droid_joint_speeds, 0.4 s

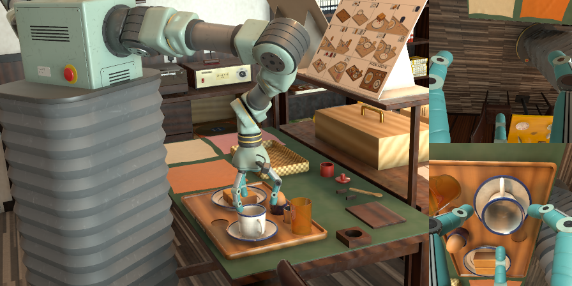R joints 59 91 -115 135 -154 63 106, 180 -406 109, 0 0 -100, -46 89 0, 89, tips 0 -52 146, 45 26 146, -46 27 146. L joints 113 64 -85 114 -124 139 -91, 392 343 484, 0 0 -100, 0 -100 0, 142, tips 0 82 147, 71 -41 147, -71 -41 147. Torso joints 505. Base. Camera -961 -1205 702, 75 60 -30, 61 -79 -6

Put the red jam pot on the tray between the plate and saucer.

[0.12, 0.08, 0.25, -0.08, 0.39, 0.16, -1.03, 0.37, 0.000, 0.000, 0.000, 0.000, 0.000, 0.000, 0.000, 0.000, 0.000, 0.00, 0.00, 0.00, 0.00, 0.00, 0.00, 0.00, 0.00, 0.000, 0.000, 0.000, 0.000, 0.000, 0.000, 0.000, 0.000, 0.000, 0.000, 0.000, 0.000, 0.000]
